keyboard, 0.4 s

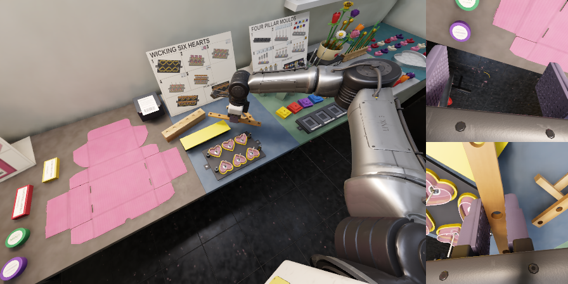R 95 522 454, 0 100 1, 26 -1 97, 19. L -603 357 49, 0 100 0, 79 0 61, 94. Camera 1400, 0 85 53, 100 0 0

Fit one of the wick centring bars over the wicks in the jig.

R> a13 r1 s66 q29 x10
